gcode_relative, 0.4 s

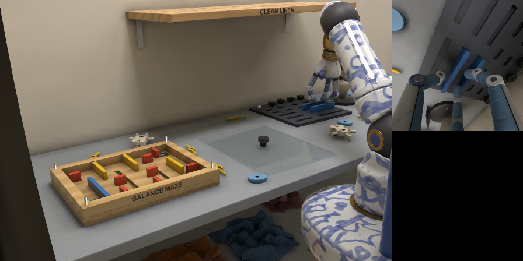R 546 -320 52, 18 0 -98, 98 -4 18, 32, tips 0 -24 146, 21 12 146, -21 12 147. Base. Camera -450 831 433, 81 -50 -32, -54 -84 -3

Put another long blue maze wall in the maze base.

G91 G1 X-0.2 Y0.1 Z-17.4 A0.2 B8.5 C0.0 S19.0
M100 (thumb) 0.0 5.4 1.0
M100 (index) -5.1 -2.6 0.0
M100 (middle) 6.4 -3.7 0.1
